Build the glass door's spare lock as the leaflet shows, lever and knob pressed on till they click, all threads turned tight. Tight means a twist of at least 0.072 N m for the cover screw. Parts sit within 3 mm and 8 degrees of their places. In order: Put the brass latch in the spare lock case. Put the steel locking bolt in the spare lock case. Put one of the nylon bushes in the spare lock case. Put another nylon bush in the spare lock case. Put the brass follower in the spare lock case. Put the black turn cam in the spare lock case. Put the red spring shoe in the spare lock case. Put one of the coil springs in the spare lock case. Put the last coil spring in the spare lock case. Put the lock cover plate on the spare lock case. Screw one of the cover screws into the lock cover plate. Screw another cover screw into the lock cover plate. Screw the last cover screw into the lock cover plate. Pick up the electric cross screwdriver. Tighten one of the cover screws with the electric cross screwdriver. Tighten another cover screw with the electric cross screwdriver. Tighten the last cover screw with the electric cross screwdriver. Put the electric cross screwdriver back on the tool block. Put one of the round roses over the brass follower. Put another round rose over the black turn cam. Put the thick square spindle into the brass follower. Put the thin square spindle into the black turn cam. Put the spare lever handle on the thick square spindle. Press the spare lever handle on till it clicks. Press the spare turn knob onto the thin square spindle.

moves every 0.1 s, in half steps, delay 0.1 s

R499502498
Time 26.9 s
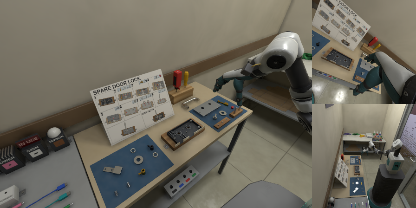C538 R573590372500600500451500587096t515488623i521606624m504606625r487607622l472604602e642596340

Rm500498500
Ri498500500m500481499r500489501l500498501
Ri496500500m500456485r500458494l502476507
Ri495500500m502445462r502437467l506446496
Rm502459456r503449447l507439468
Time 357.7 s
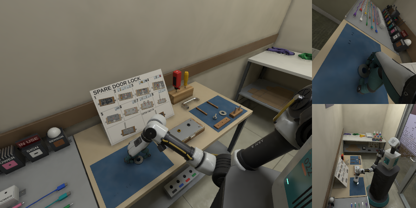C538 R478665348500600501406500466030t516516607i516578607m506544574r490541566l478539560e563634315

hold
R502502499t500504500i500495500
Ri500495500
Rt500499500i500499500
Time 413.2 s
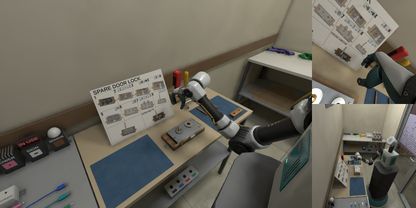C538 R531634416498600503441497581042t515518625i524576625m506576625r490540566l479539559e591631346

R523518528501552504500
R529522536500566507500
R527522537500566507500
R528522539500568507500
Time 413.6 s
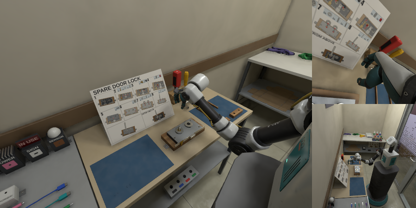C538 R535637421496600503467496594042t515518625i524576625m506576625r490540566l479539559e590631345

R529522536502568506500
R529522536502568506500
R529524536499566506500
R528522539499568506500
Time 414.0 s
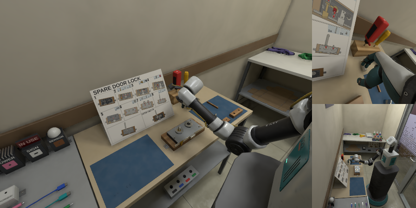C538 R541641429493600506515495599042t515518625i524576625m506576625r490540566l479539559e587630346

R530522538502568506500
R529522536502568506500
R528520534500564507500
R521516529501552504500
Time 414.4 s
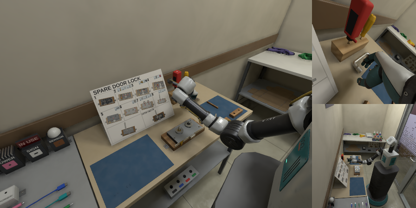C538 R547647438492599510564498577042t515518625i524576625m506576625r490540566l479539559e581624354

R517512520500538503500
R511508512500526503500
R508504507501516502500
R502504503500508500500
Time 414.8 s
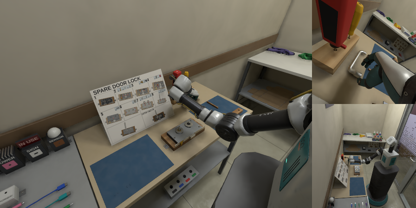C538 R550649442492599511580500559042t515518625i524576625m506576625r490540566l479539559e578620357

hold
hold
R500500497
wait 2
R499512498
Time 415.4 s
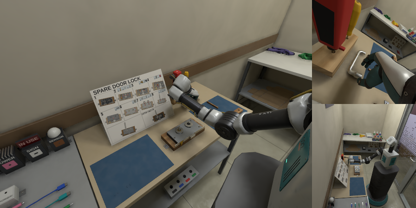C538 R551649443493599511582500557042t515518625i524576625m506576625r491540566l479539559e578619358

R499524498501500502500
R498532497
R498530497
R498526497
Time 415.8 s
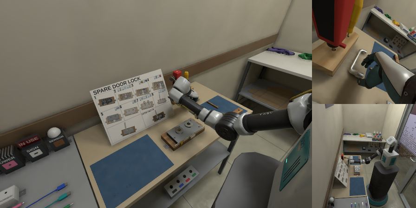C538 R550654443492599512582500557042t515518625i524576625m506576625r490540566l479539559e578620357

R500522497
R500518497
R500516497
R500514497
